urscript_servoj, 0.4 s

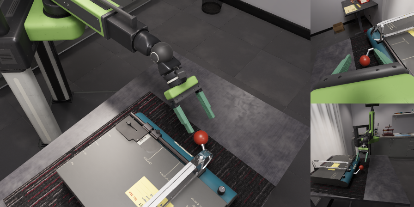R joints 47 110 -9 -38 12, 600 -625 144, 47 -64 -61, -81 -59 0, 83. Torso joints 700. Camera 439 -1163 909, 2 63 -77, 100 -4 -1
servoj([0.8182, 0.110, -0.1612, -0.6627, 0.2069])
rq_move(63)
set_torso([0.700])

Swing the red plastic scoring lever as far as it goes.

servoj([0.8147, 0.097, -0.1937, -0.5873, 0.2357])
rq_move(56)
